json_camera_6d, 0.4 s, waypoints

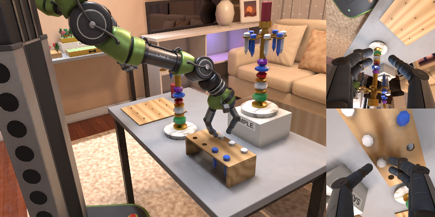R 199 76 918, 9 92 39, -99 11 -5, 31, tips 0 -25 145, 12 23 146, -12 24 146. L -133 -179 1147, 38 90 22, 42 -38 82, 31, tips 0 25 145, 12 -24 147, -12 -24 147. Base. Camera 538, -7 -92 -39
{"right": {"position": [0.199, 0.076, 0.918], "rotation": [0.085, 0.379, -0.922, -0.993, 0.112, -0.045], "gripper": 0.031, "thumb": [0.000, -0.025, 0.145], "index": [0.012, 0.023, 0.146], "middle": [-0.012, 0.024, 0.146]}, "left": {"position": [-0.133, -0.179, 1.147], "rotation": [-0.822, 0.217, 0.526, 0.425, -0.381, 0.821], "gripper": 0.031, "thumb": [0.000, 0.025, 0.145], "index": [0.012, -0.024, 0.147], "middle": [-0.012, -0.024, 0.147]}, "base": [0.000, 0.000, 0.000]}

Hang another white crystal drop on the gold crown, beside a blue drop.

{"right": {"position": [0.200, 0.087, 0.923], "rotation": [0.074, 0.381, -0.922, -0.993, 0.109, -0.035], "gripper": 0.031, "thumb": [0.000, -0.025, 0.145], "index": [0.012, 0.022, 0.146], "middle": [-0.012, 0.024, 0.146]}, "left": {"position": [-0.133, -0.179, 1.148], "rotation": [-0.822, 0.217, 0.526, 0.425, -0.380, 0.821], "gripper": 0.031, "thumb": [0.000, 0.025, 0.146], "index": [0.012, -0.024, 0.147], "middle": [-0.012, -0.024, 0.147]}, "base": [0.001, 0.001, 0.000]}
